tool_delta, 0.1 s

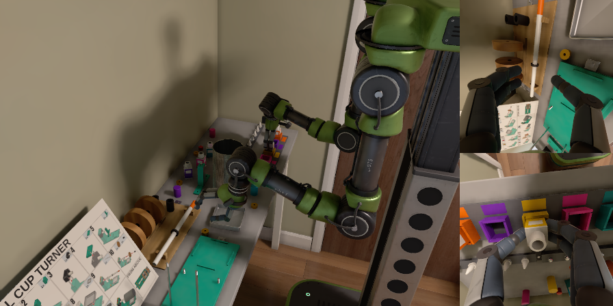R 194 897 1509, -1 100 -4, -32 -4 -95, 27, tips 0 -22 145, 12 22 146, -12 22 146. L -61 823 966, -68 71 21, 67 71 -21, 47, tips 0 33 145, 12 -31 147, -12 -31 147. Base. Camera 1751, 1 53 85, 100 -2 0

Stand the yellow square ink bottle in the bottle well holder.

R500500501500500500485t500506498i500493498m500493498 L500500500500500500501t500500500i500499500m500499500
